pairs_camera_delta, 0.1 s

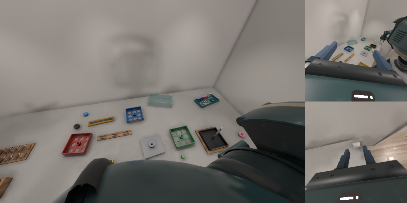R 545 180 471, 53 51 68, 22 69 -69, 40. L -422 116 172, 72 -44 54, 69 56 -47, 110. Base. Head -25 45. Camera 534, 0 -71 -71

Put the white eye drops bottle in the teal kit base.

R: position x=+2 y=+2 z=+3 rotation rx=-0.1 ry=+0.1 rz=+0.0 | L: position x=+0 y=+0 z=+0 | base forward=+0 left=+0 turn_left=+0.0
